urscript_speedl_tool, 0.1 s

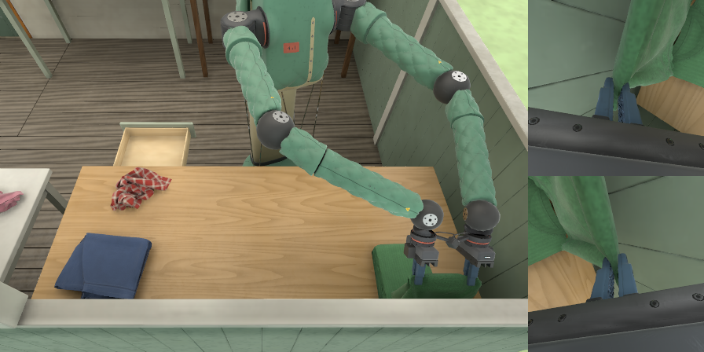R 469 1006 327, 0 77 -64, 0 -64 -77, 8. L 626 1005 325, 0 77 -64, 0 64 77, 8. Base. Camera 2116, 0 82 57, 100 -1 0

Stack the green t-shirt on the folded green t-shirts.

speedl(in_tool([0.000, -0.082, 0.061, 0.00, 0.00, 0.00]), a=5) # right
rq_move(244) # right
speedl(in_tool([0.004, 0.068, 0.057, 0.04, 0.02, -0.02]), a=5) # left
rq_move(244) # left
set_base([0.000, 0.000, 0.00])
